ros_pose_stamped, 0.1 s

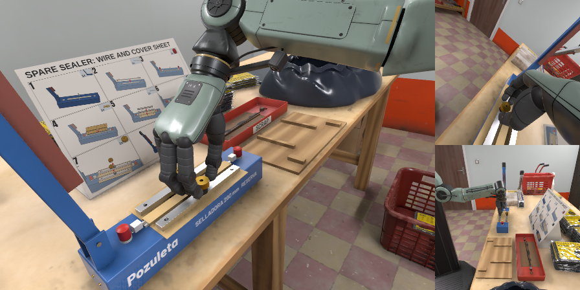R 91 551 96, 0 1 -100, -92 39 0, 28, tips 20 33 148, 31 79 150, 9 80 150, -13 49 80. Base. Camera -239 406 352, 83 28 -48, 27 -96 -9
pose: {position: {x: 0.0914, y: 0.5510, z: 0.0960}, orientation: {x: -0.554, y: 0.833, z: 0.003, w: 0.005}}
gripper: {position: 0.0276}
thumb: {thumb_x: 0.0195, thumb_y: 0.0328, thumb_z: 0.1483}
index: {index_x: 0.0311, index_y: 0.0792, index_z: 0.1498}
middle: {middle_x: 0.0086, middle_y: 0.0799, middle_z: 0.1499}
ring: {ring_x: -0.0133, ring_y: 0.0487, ring_z: 0.0797}
base: {forward: 0.0000, left: 0.0000, turn_left: 0.000}

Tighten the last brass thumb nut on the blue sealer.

pose: {position: {x: 0.0910, y: 0.5509, z: 0.0964}, orientation: {x: -0.695, y: 0.719, z: -0.001, w: 0.002}}
thumb: {thumb_x: 0.0196, thumb_y: 0.0326, thumb_z: 0.1483}
index: {index_x: 0.0311, index_y: 0.0794, index_z: 0.1498}
middle: {middle_x: 0.0079, middle_y: 0.0794, middle_z: 0.1496}
ring: {ring_x: -0.0133, ring_y: 0.0487, ring_z: 0.0798}
base: {forward: 0.0002, left: -0.0001, turn_left: 0.000}
